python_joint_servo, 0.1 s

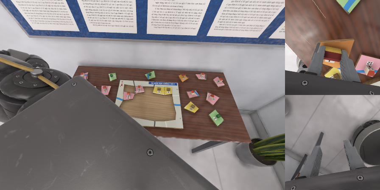R joints 96 71 -123 108 -63 -6 -141, 399 -498 882, 1 0 -100, -100 6 -1, 44. L joints 65 114 -117 126 -41 -18 -6, 101 567 857, 0 0 -100, 99 -12 0, 29. Torso joints 788. Base. Head 40 57. Camera 103 44 1470, 41 35 -84, 64 -77 0
right.servo_j([1.681, 1.231, -2.143, 1.881, -1.107, -0.105, -2.469])
right.gripper.move(0.044)
left.servo_j([1.132, 1.989, -2.044, 2.195, -0.715, -0.310, -0.104])
left.gripper.move(0.029)
torso.move(0.788)
base.move(0.000, 0.000, 0.000)
head.move(0.699, 0.999)

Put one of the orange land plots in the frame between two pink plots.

right.servo_j([1.684, 1.235, -2.143, 1.882, -1.109, -0.103, -2.471])
left.servo_j([1.121, 1.825, -1.930, 2.281, -0.846, -0.394, 0.014])
left.gripper.move(0.021)
torso.move(0.787)
